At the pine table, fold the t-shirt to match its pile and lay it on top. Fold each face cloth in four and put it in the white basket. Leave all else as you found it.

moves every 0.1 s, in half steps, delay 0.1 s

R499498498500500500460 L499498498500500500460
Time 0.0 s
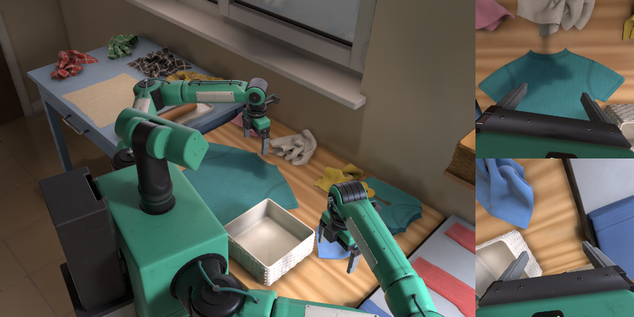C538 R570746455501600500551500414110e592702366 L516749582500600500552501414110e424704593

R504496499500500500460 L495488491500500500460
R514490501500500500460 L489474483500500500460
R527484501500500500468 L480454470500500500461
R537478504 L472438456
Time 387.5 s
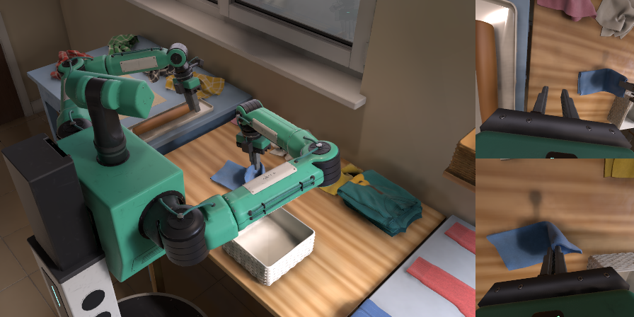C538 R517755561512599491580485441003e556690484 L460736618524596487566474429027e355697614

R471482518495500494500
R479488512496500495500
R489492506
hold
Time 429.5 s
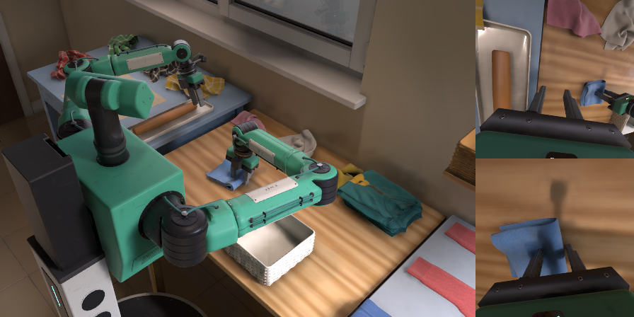C538 R503775566491599506580511440047e556707484 L462740634526595485565471429036e359698616

hold
hold
R500506497499500498460
R500506497499500498460
R502508496499500498461
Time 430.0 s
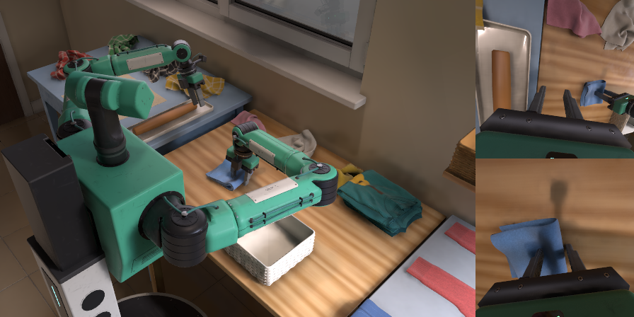C538 R503775566491599507580511441039e556708484 L462740634526595485565471429036e359698616

hold
hold
hold
hold
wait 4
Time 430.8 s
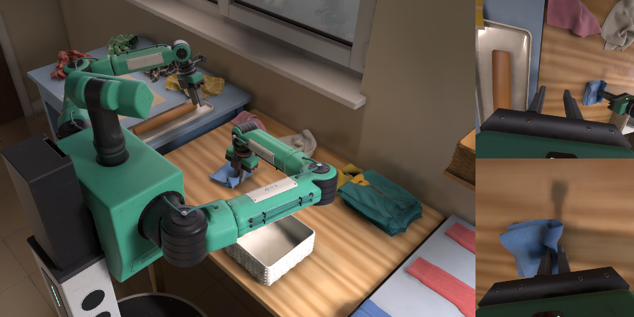C538 R503775566491599507580511441011e556708484 L462740634526595485565471429036e359698616

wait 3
R502506496497502497500
R502504496496502495500
R500496497494500492500
R499488498494500492500
R496478501494500492500
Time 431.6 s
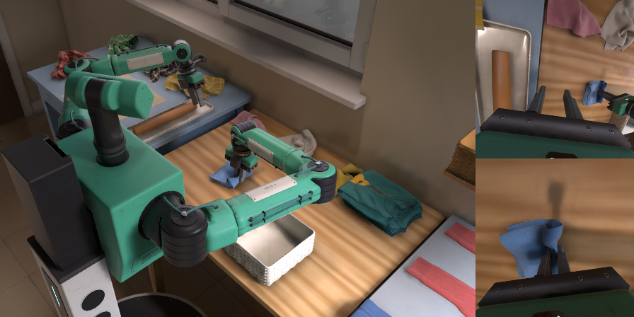C538 R503774566494600505580508440011e555706486 L462740634526595485565471429036e359698616

R496470501494500492500
R494466499495500494500
R494462502496500495500
R494456502
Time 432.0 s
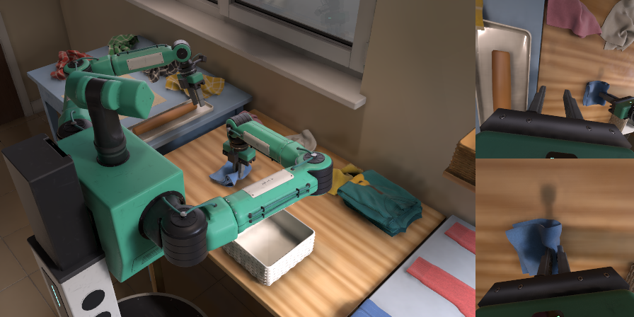C538 R502769567499600501580502440011e553702489 L462740634526595485565471429036e359698616

R494452502
R496446501
R496438501
R496434501
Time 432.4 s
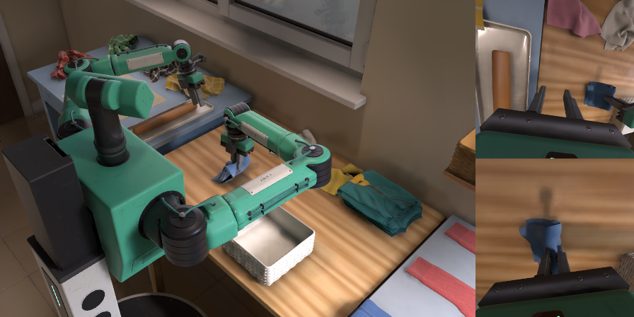C538 R501760568500600500580500440011e552697490 L462740634526595485565471429036e359698616

R494432502
R494440502
R496454501
R499476498
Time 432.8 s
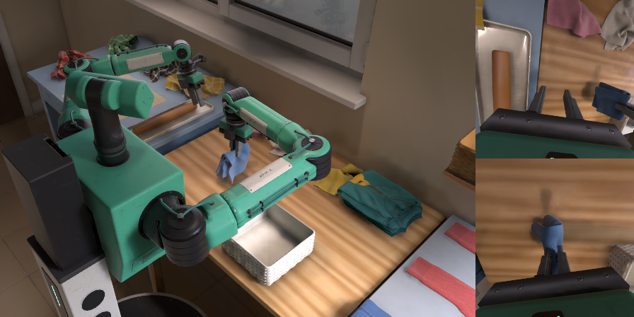C538 R500746568499600500580500440011e551690491 L462740634526595485565471429036e359698616

hold
R500498497
hold
hold
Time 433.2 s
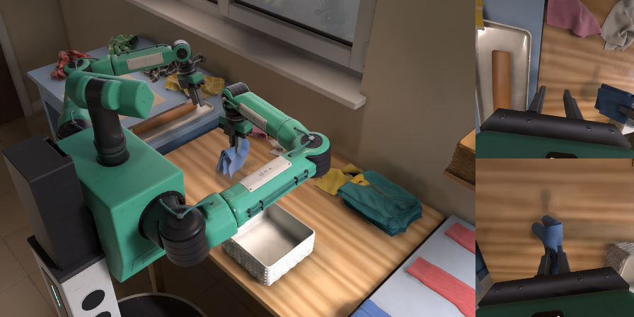C538 R500743569499600500580500440011e551688491 L462740634526595485565471429036e359698616

hold
hold
hold
R505486483
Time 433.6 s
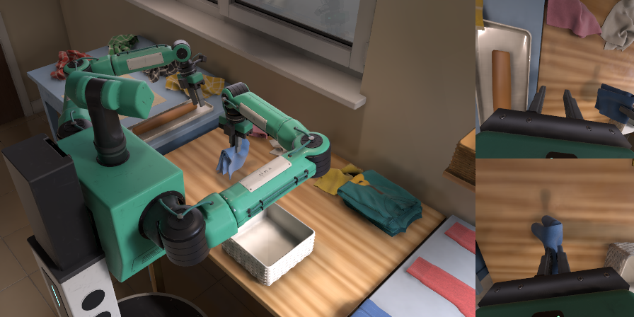C538 R500743569500600500580500440011e551688491 L462740634526595485565471429036e359698616

R511470466500502497500
R520454445
R527446432500504500500e533466442
R528444423498506501500
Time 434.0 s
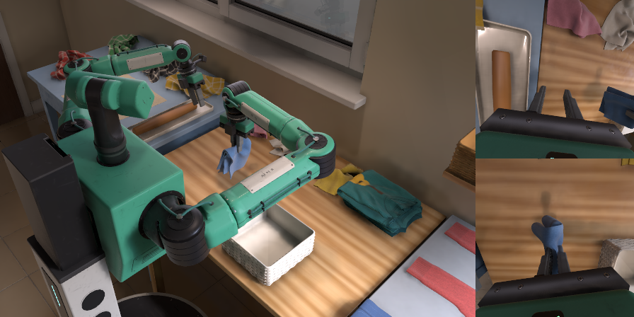C538 R502738563501600500579500439011e554685486 L462740634526595485565471429036e359698616

R525448423
R524454421498504501500
R525460420500506500500
R524468419
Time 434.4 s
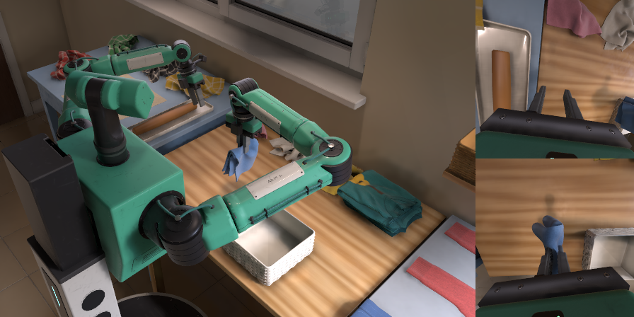C538 R507728547500600500578500437011e561679472 L462740634526595485565471429036e359698616

R523476417497506500500
R522484416497506500500
R522490413498506501500
R523496401498506501500e521502406
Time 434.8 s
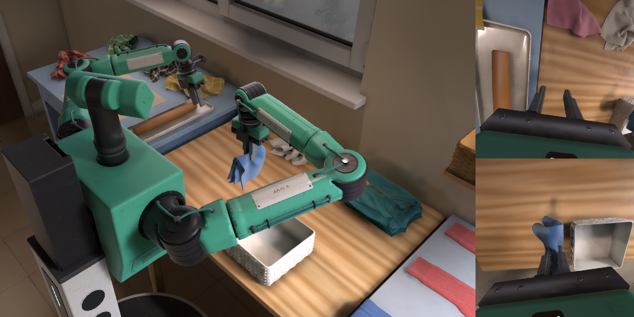C538 R512723530500600500575500434011e566678456 L462740634526595485565471429036e359698616

R523500391500506500500
R521500390500506500500
R520500394497506500500
R515502413497508500500
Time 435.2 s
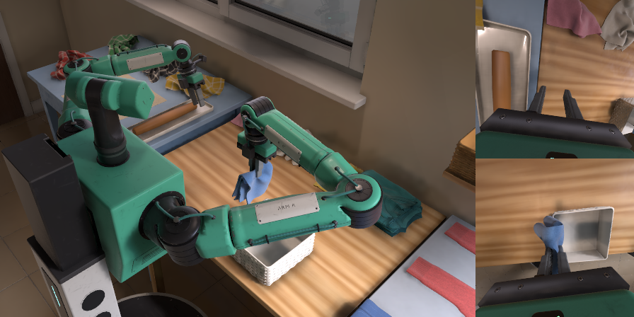C538 R516723509500600501573501431011e570679434 L462740634526595485565471429036e359698616

R511508437
R508520465500504500500e500512459
R506538485
R502560496
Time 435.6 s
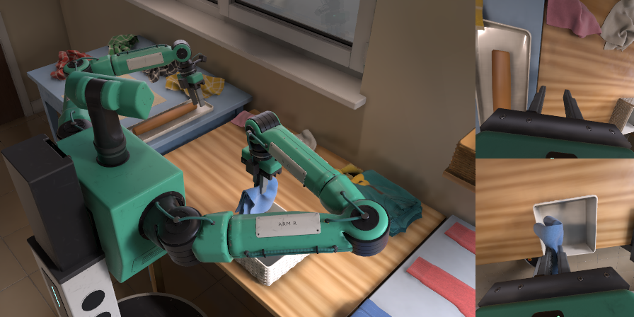C538 R519725495500600500570500429011e570682420 L462740634526595485565471429036e359698616

R500578497500502500500
R501580494
R502572493501502502500e502534490
R507558489
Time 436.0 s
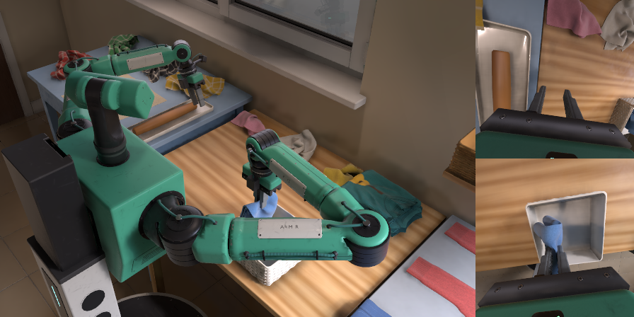C538 R519740495500600500570500429011e572690419 L462740634526595485565471429036e359698616

R511550486504502502500
R513542481505500503500
R518538478505502503500
R518536478504502505500
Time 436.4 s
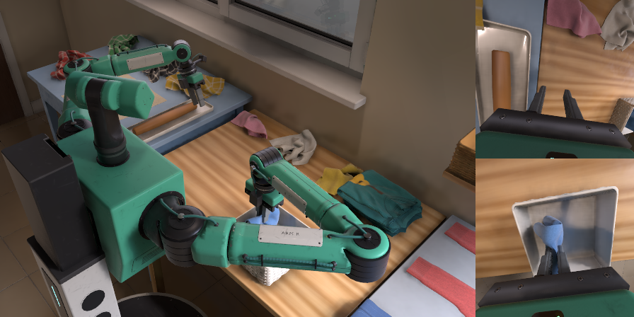C538 R522751493498600502570502429011e571696413 L462740634526595485565471429036e359698616

R519536479504500505500
R521534478504500505500
R521532475505502503500
R521532475505502503500
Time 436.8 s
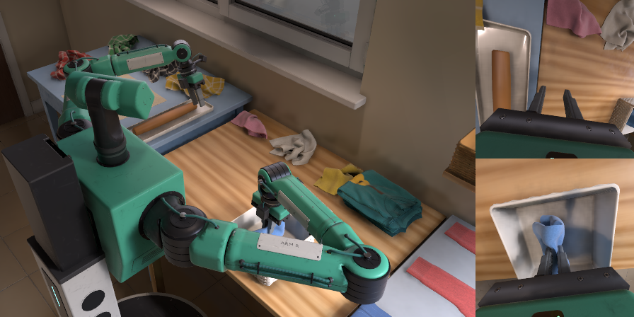C538 R526759488495600504570506429011e569701403 L462740634526595485565471429036e359698616

R520530476505500503500
R519526479504500505500
R518522481504502505500
R516520482505502503500
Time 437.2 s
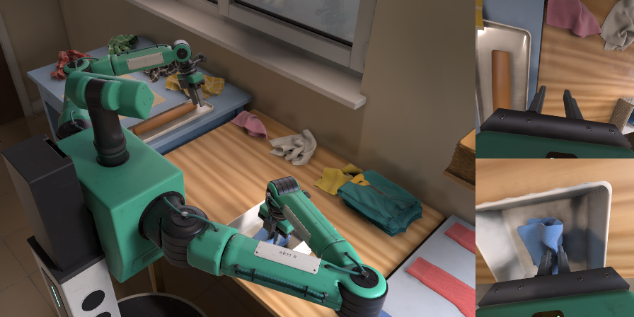C538 R530766483493600507570510429011e566703393 L462740634526595485565471429036e359698616

R515520483
R511514486503500503500
R507510489503500503500
hold
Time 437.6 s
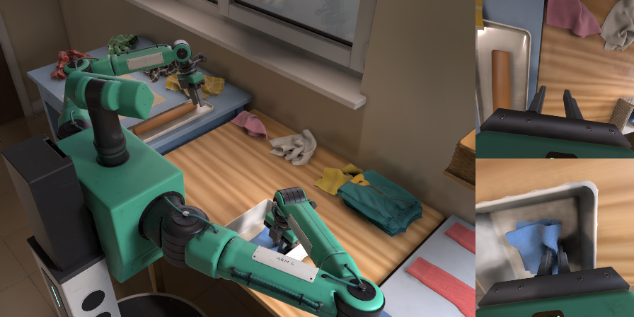C538 R534770480491599509569513429011e563705386 L462740634526595485565471429036e359698616

R500500497
hold
hold
R499498498500500500530
hold
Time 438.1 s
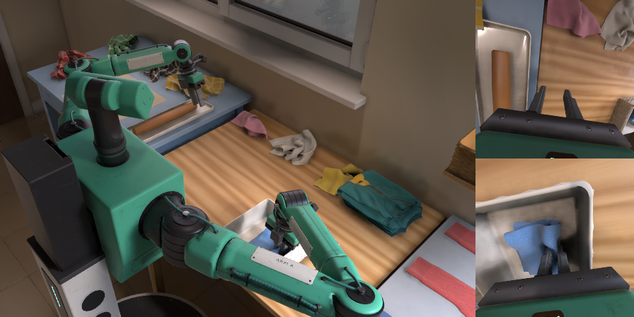C538 R534771479491599510569514429011e562705385 L462740634526595485565471429036e359698616

hold
hold
hold
hold
R500494500
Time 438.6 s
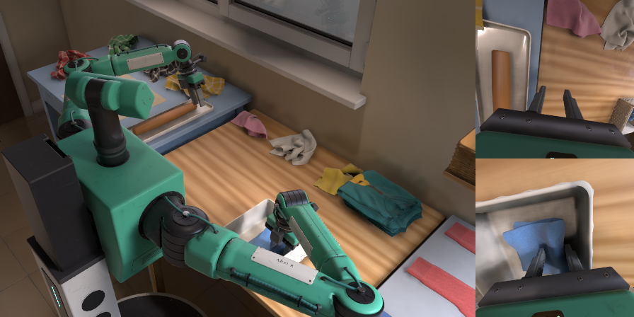C538 R534771479491599510569514429041e562705385 L462740634526595485565471429036e359698616

R500488497
R502476496499500498500
R502468496497500497500
R502460499496500495500e506484511
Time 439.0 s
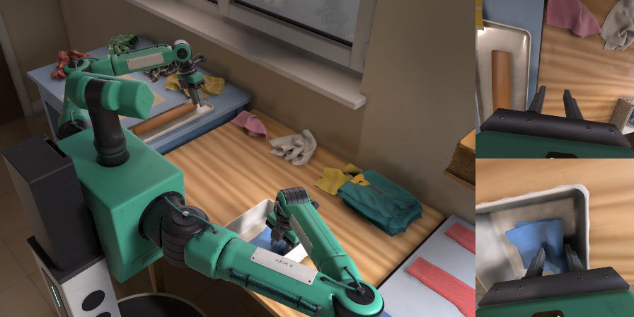C538 R535767479491599509569513429041e562704384 L462740634526595485565471429036e359698616

R501454502496500495500e508480516
R502448506493500495500
R502444512492500493500
R502436522492500493500
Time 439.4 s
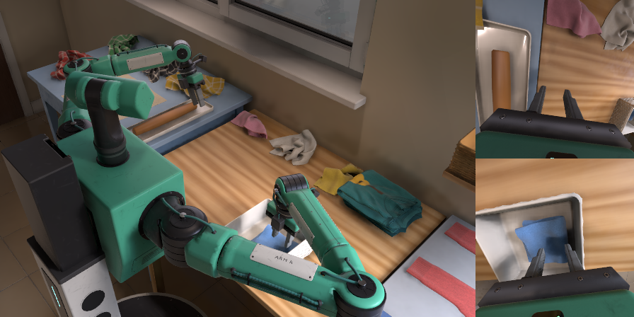C538 R535757480495600505569508428041e563700387 L462740634526595485565471429036e359698616

R503430526492500493500
R503436526495500494500
R502452522496500495500
R500474510497500497500
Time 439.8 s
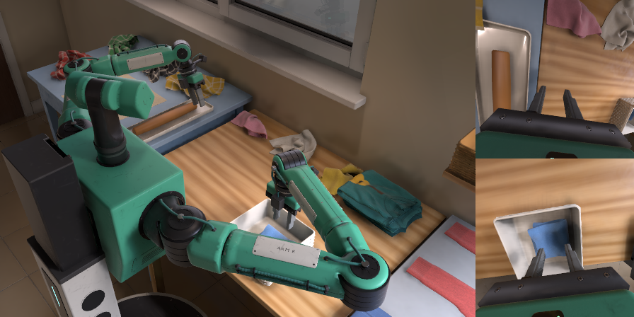C538 R536744485499600501569501428041e567696397 L462740634526595485565471429036e359698616

hold
hold
hold
hold
R504498517500502500500
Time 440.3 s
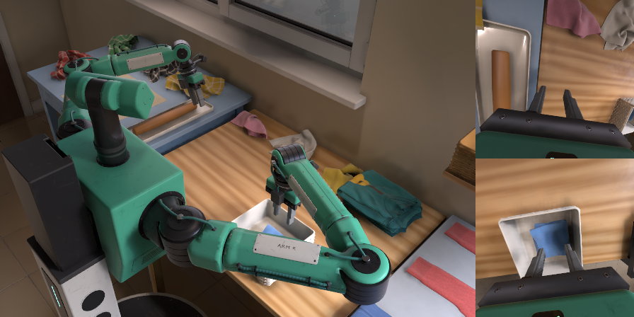C538 R536742486500600500569500428041e568694399 L462740634526595485565471429036e359698616

R510496541500504500500e512492544
R516496567500508500500e515486573
R520496582500510500500
R523494589500510500500
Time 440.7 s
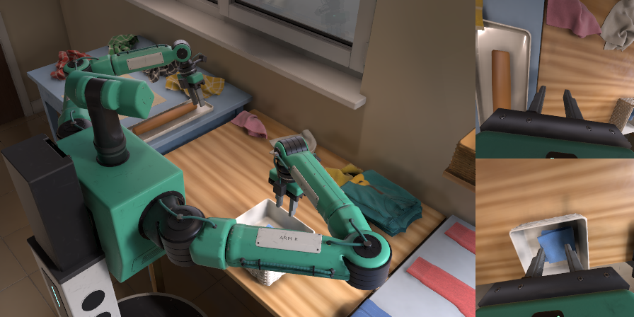C538 R539742496500600500566500425041e570693407 L462740634526595485565471429036e359698616

R526494589502510499500
R527498587502512499500
R528498585502512499500
R531498583502510499500e500494572
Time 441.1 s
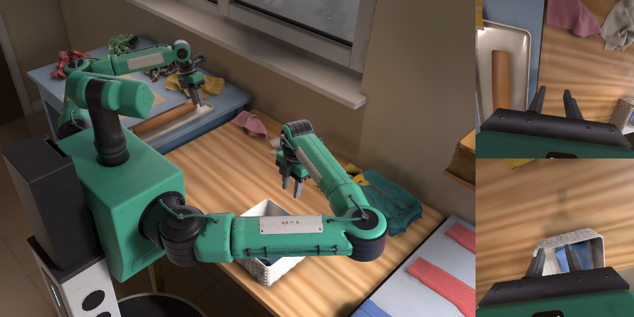C538 R544741515500600499560500420041e572692425 L462740634526595485565471429036e359698616

R536500582502510499500e497496572
R537506581502512499500e494500572
R537514578502514499500e491506574
R539522577502514499500e490510567
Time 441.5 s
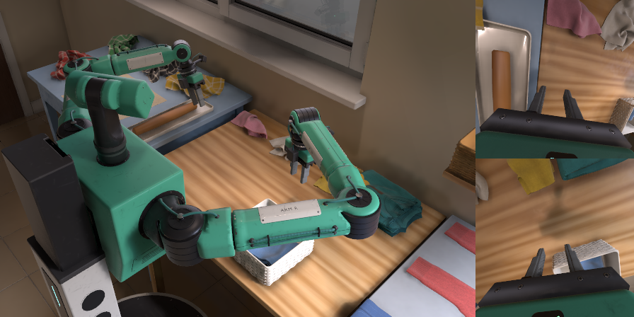C538 R552742533500600499553500415041e572691441 L462740634526595485565471429036e359698616

R541528575502512499500
R542536574502512499500
R542542571502512499500
R535536556502510499500
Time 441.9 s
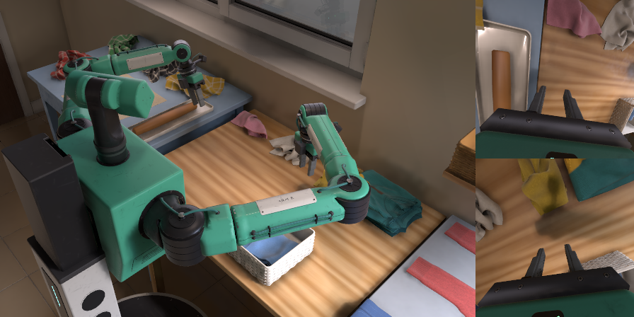C538 R560749549500600499545499411041e569694455 L462740634526595485565471429036e359698616

R526526538502508499500
R515512519
hold
hold
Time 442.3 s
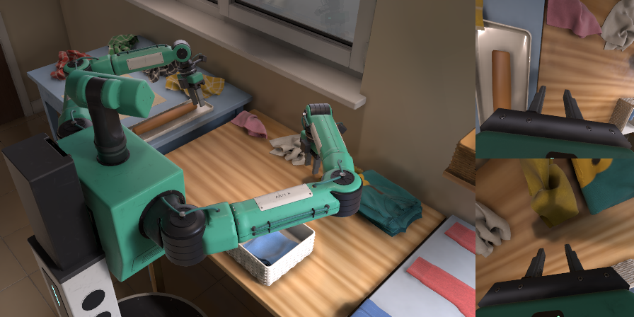C538 R565754557500600499541499409041e567697464 L462740634526595485565471429036e359698616

hold
R502492480500504500488 L517498486501500502492
R506484459500510500500 L537498470504498502500
R510472436501514502500 L561498451505500503500
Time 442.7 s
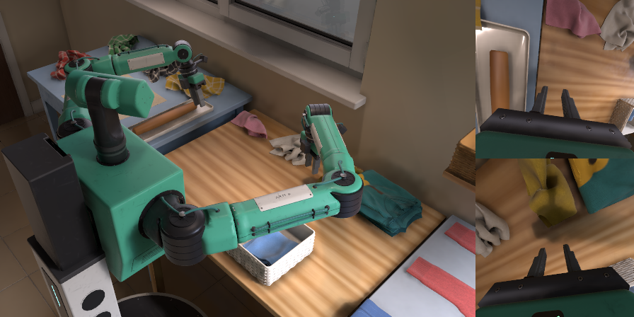C538 R565753554500600499539499408028e567697463 L464740633526596485565472429028e360698616

R509466423501516502500 L576498441507500505500
R511464419500518500500 L585500436508500507500
R509470423500520500500 L585502436507498505500e590486509
R506478431498520501500e508486440 L583502440507498505500
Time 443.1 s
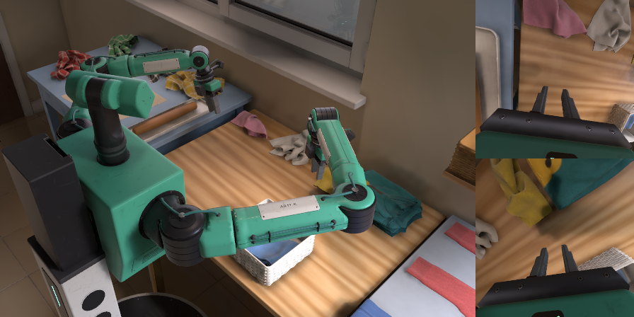C538 R567746539500600500528500404029e571694448 L480740621522597490566478428028e373697618

R504482438498520501500 L583500440508498504500
R504488445500516500500 L585502439508500504500
R504494451500514500500 L587504439507500502500
R503498453498512501500 L590506440507500502500
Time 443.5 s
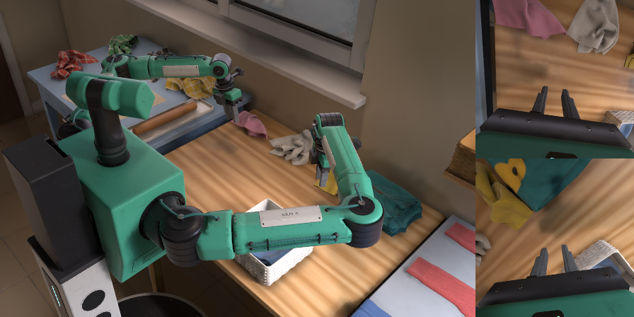C538 R568744527500600501515501401029e572692435 L498741608519598495567484428028e392694619

R503500456498510501500 L590506443507498502500e604494480
R502498458500510500500 L590508440506500501500e607488473
R501498460500510500500 L593508440507500499500
R501498463500510500500 L591508441507500499500
